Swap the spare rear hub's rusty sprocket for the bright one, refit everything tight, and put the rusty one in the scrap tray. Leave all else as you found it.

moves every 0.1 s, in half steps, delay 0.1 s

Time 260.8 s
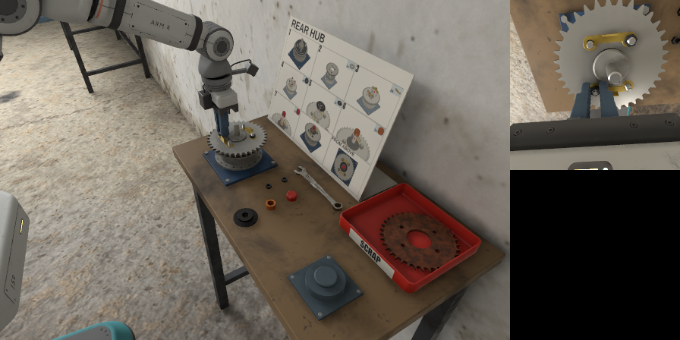C540 R474628441500600500548500412012e405531393

R498500504500400500506
R495500504500378500500
R495500504503376500500
R496498501501376502500
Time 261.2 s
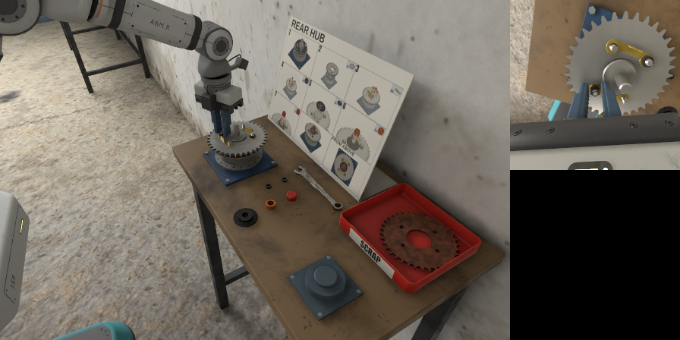C540 R474628442500600500592500461018e404531394

R496498498500376500500
R494500499500376500500
R494500499502376499500
R496500498500376500500
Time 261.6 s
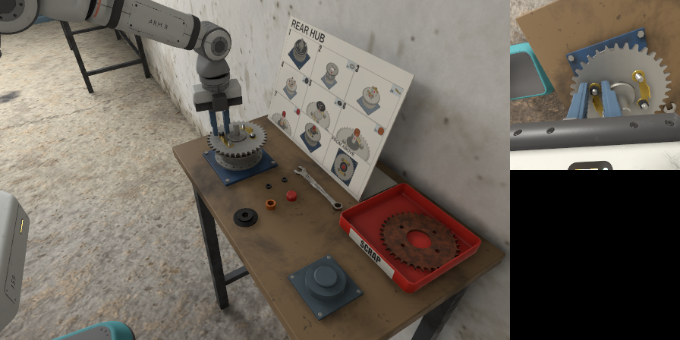C540 R473628442500600500593500537018e404530394

R496498495500392500491
R499498498500474500500
R501498502500564500500
R502500503500614500500
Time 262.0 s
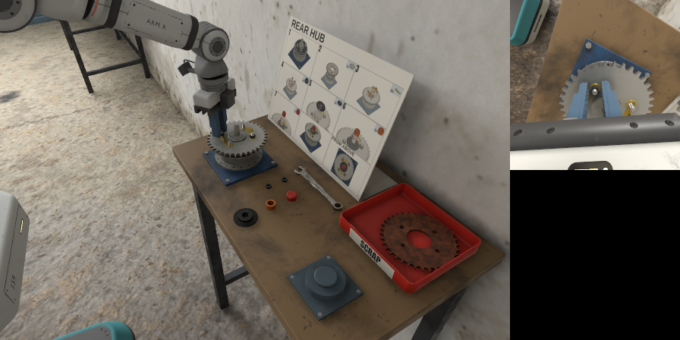C540 R472628442500600500560500580015e404530393

R505500504500624500500
R505500504500626500500
R506500501500624500495
R506500501500624500500
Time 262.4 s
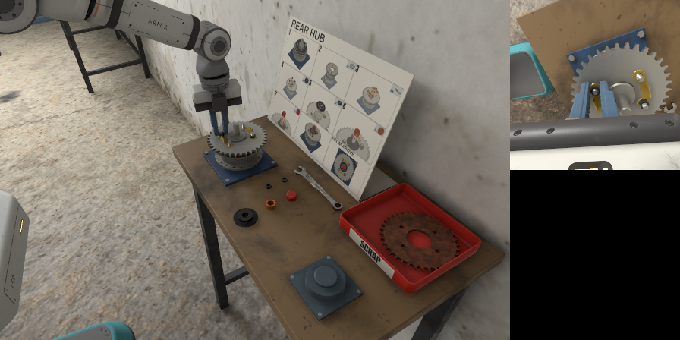C540 R473628442500600500600500504014e404530394

R504500499500624500500
R504500499500624500500
R503500498500608500510
R500500500500526500505
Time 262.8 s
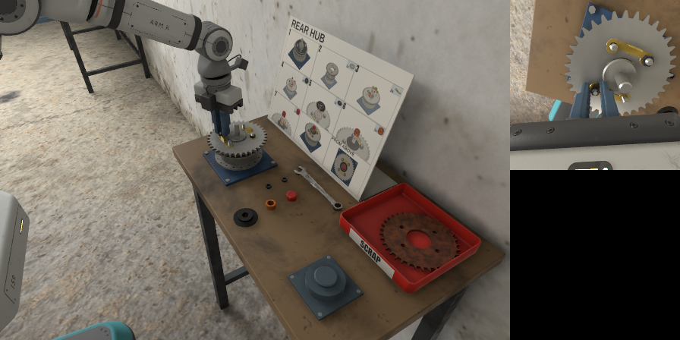C540 R474628442500600500567500426014e405531393

R500500503500436500500
R498500504500386500500
R496500501500376500500
R493500500500376500500
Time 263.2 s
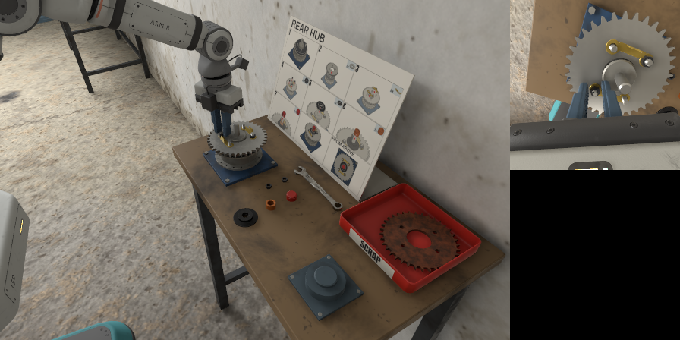C540 R474628442500600500587500451019e405531394

R493498500500376500500
R496498501501374502500
R496500498501374502500
R496500495502376499500
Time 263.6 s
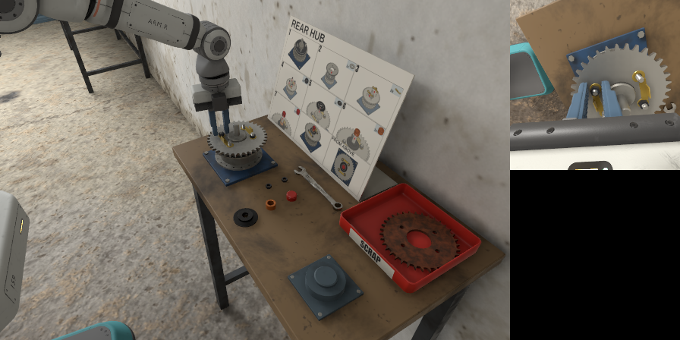C540 R473628442500600500588500548019e404530394

R496500495502394499491
R499498498500476500500
R502500503500564500500
R504500505500614500500
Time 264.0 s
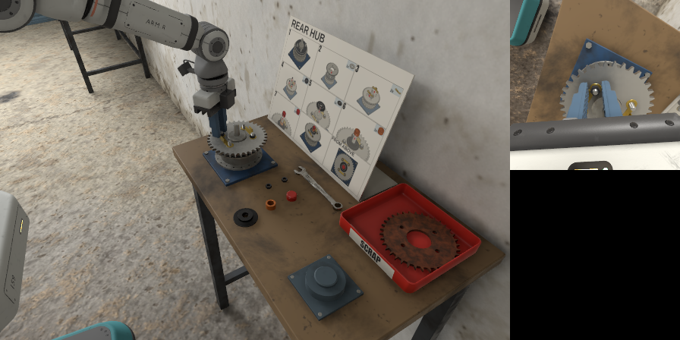C540 R472628441500600500560500580015e404530393

R504500505500624500500
R505500504500626500500
R504500502500626500495
R506500501500626500500
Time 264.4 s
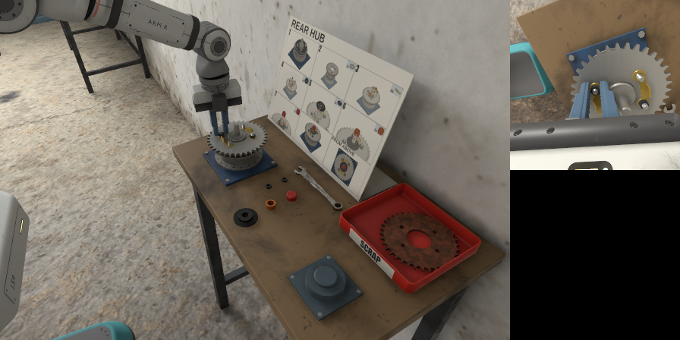C540 R473628442500600500600500505014e404530394

R506500501500626500500
R504500499500626500500
R504500499500608500510
R501500502500526500505
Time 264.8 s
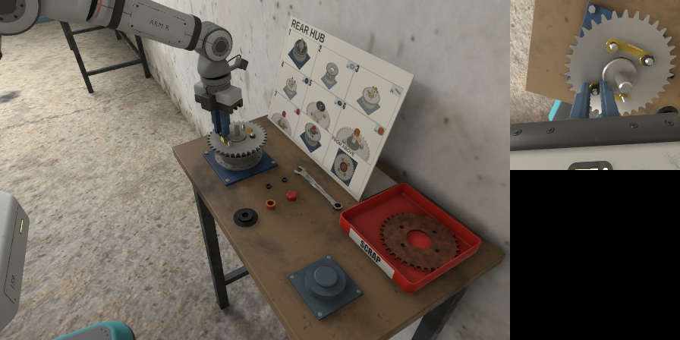C540 R474628442500600500567500425014e405531393

R500498503500434500500
R498500504500386500500
R496500501502376499500
R494500502503376500500
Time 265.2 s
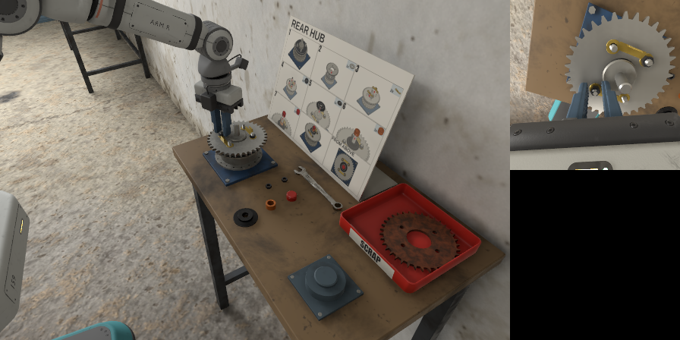C540 R474628442500600500592500461019e404531394

R494498499500376500500
R494500499500376500500
R494500499500376500500
R495500496500376500500
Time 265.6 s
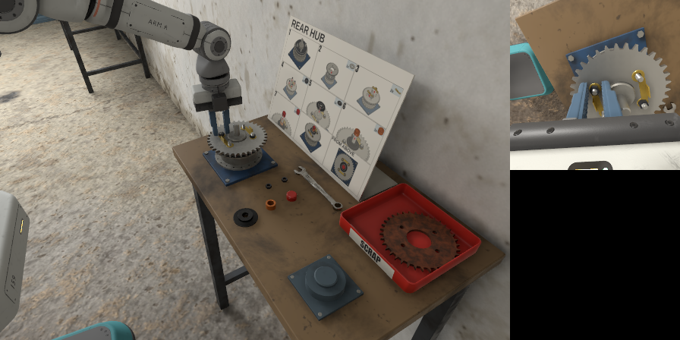C540 R473628442500600500593500537019e404530394

R498498497500392500491
R499498498500474500500
R501498502500564500500
R504500502500614500500
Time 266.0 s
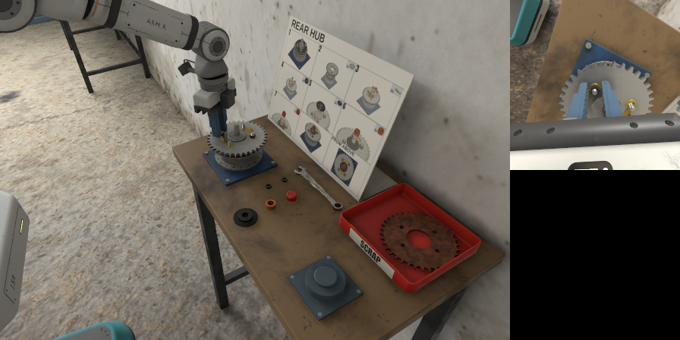C540 R472628442500600500560500580019e404530393

R504500502500624500500
R504500502500624500500
R506500501500624500500
R506500501500624500500
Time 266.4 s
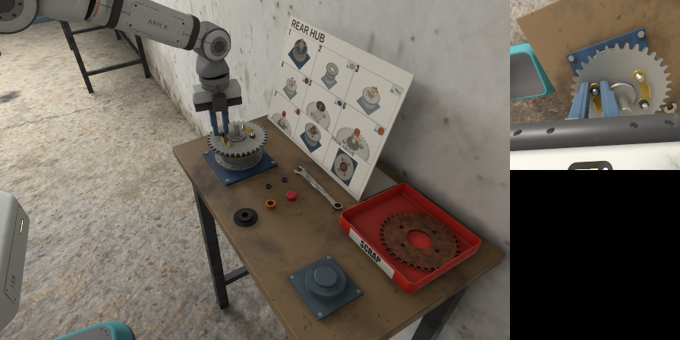C540 R473628442500600500600500505014e404530394

R504500499500624500500
R504500499500624500495
R503500498500608500510
R500498500500526500505
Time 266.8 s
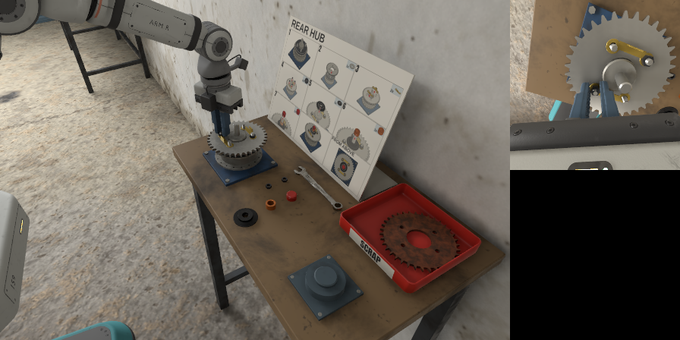C540 R474628442500600500574500433014e405531393

R498498501500434500500
R497500502500386500500
R497500502500376500500
R494500502500376500500
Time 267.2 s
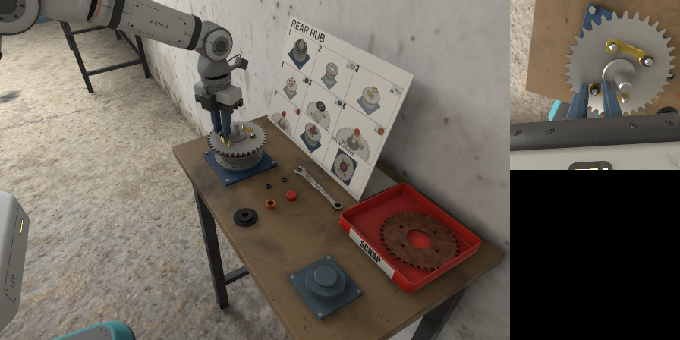C540 R474628442500600500587500451019e404531394

R493500500500376500500
R494500499500376500500
R496498498500376500500
R498498497501376502500
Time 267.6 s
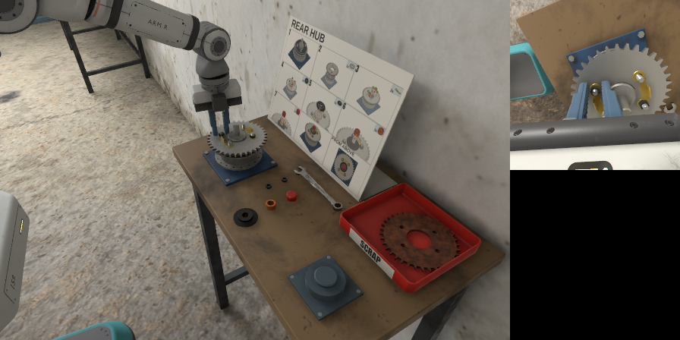C540 R473628442500600500593500537019e404530394

R496498495501390502491
R499500498500470500500
R501500502499556498500
R504500505500602500500
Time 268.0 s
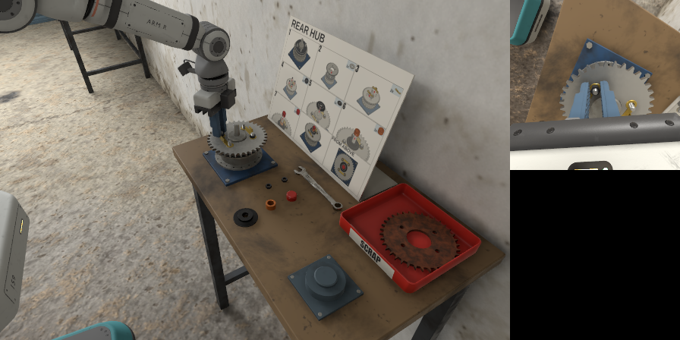C540 R472628441500600500552500585014e404530393

R504500505500614500500
R505500504500616500495
R504500502499614498500
R506500501500614500500
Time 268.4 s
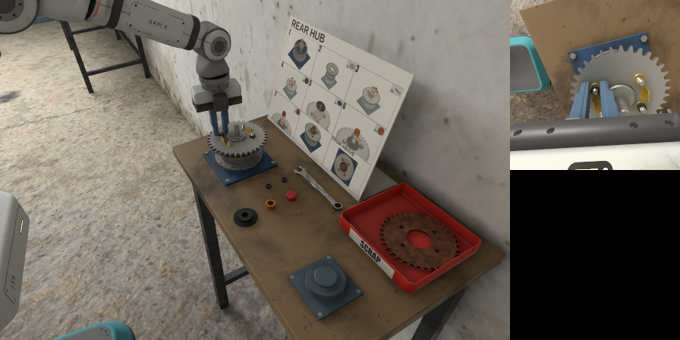C540 R473628442500600500597500525014e404530394

R506500501500614500500
R504500499500612500500
R504500499499604498500
R503500500499568498500
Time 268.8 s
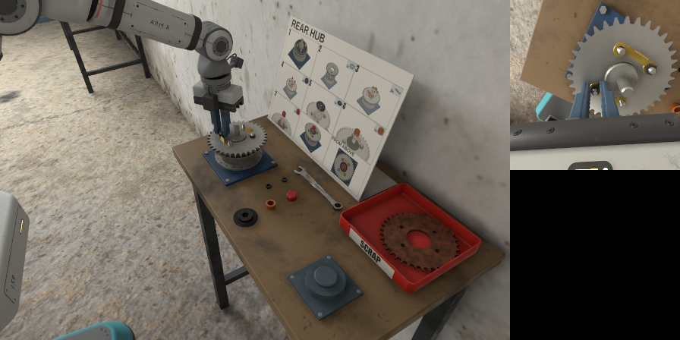C540 R474628442500600500585500447014e405531394

hold
R501500502502504499500
hold
hold
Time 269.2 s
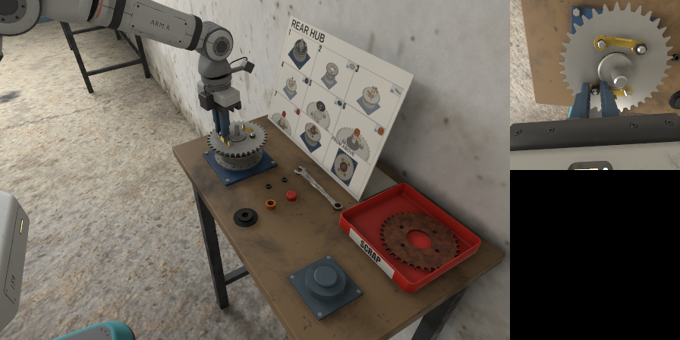C540 R474628442500600500565500424014e405531394

R500500503500454500510
R498500504500406500505
R497500502500382500500
R496498501501380502500
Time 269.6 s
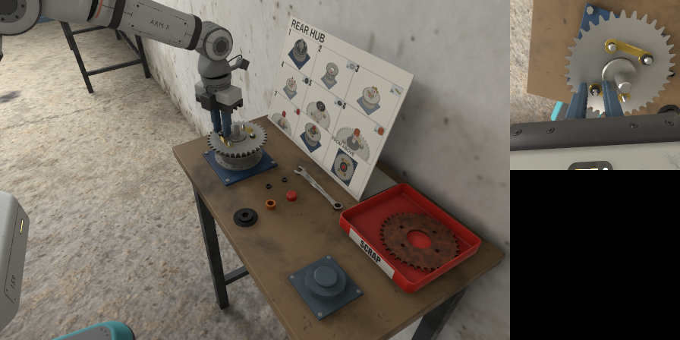C540 R474628442500600500585500448022e405531394

R494498499501380502500
R494500499502382499500
R494500499502380499500
R496498498500394500491
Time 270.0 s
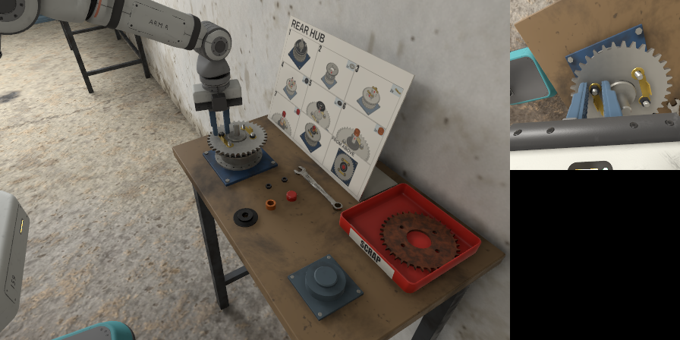C540 R473628442500600500591500540019e404530393

R499500498500464500500
R500500500500542500500
R504500502500584500500
R504500502500586500500
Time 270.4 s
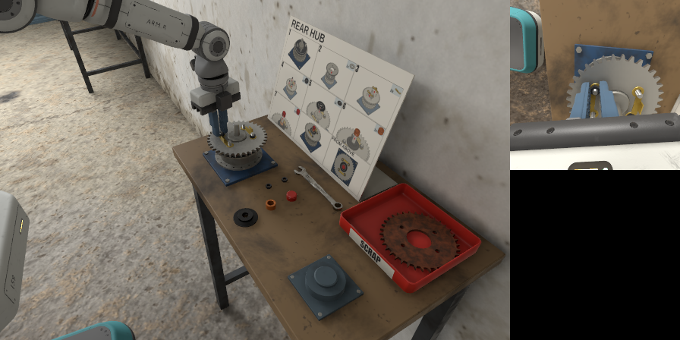C540 R472628442500600500587500550013e404530393

R504500502500556500497
R501500502500522500497
R501500502500504500497
R501500502500500500497
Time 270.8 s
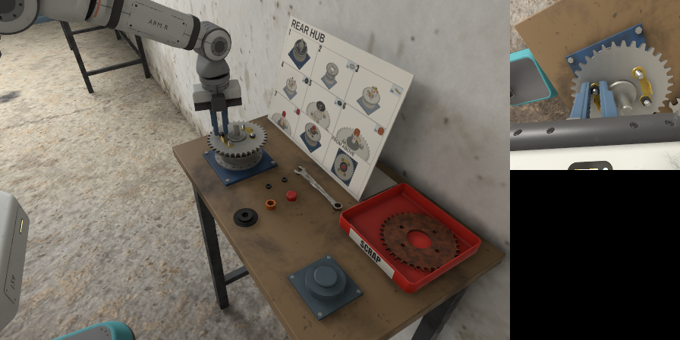C540 R473628442500600500598500518012e404530394

R501500502500498500506
R500500500500486500500
R500500500502468499500
R498500501502442499500
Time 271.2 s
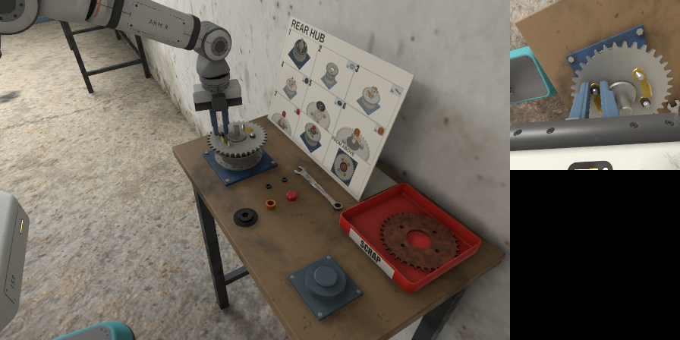C540 R473628442500600500596500529018e404530394

R496498498500422500500
R496498498500412500500
R498500497500412500500
R496504498500422500500
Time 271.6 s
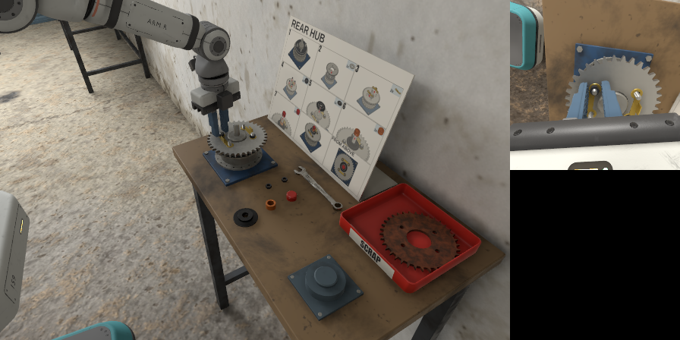C540 R472628442500600500569500572018e404530393

R496506498500438500500
R497504500500462500500
R500502500500484500482
R500500500
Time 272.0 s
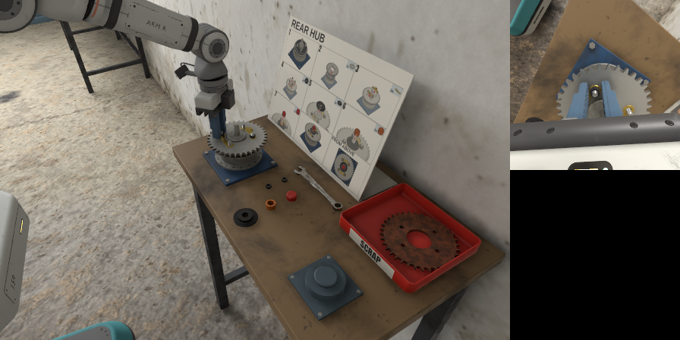C540 R472629442500600500537500593018e404530393

R500500500500504500500
hold
R501498502500508500500
R501498502502530499500
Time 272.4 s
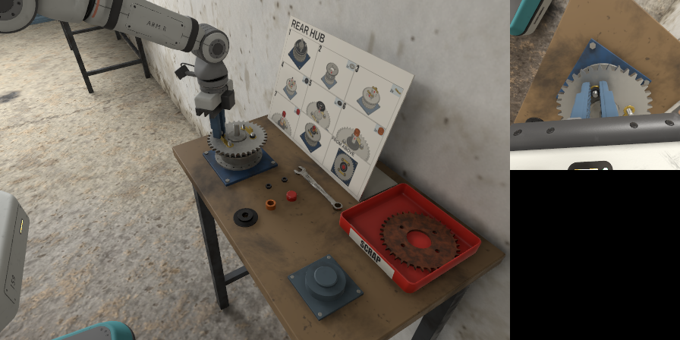C540 R472629441500600500539501592012e404530394

R502498503502554499500
R502498503500568500500
R502498503500566500500
R502498503500544500500
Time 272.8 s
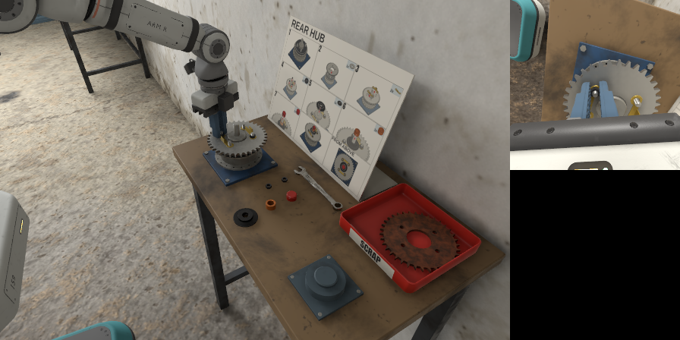C540 R472629442500600500574500567012e404530394

R501498502
hold
hold
R501498502500496500510
R500496500500492500507
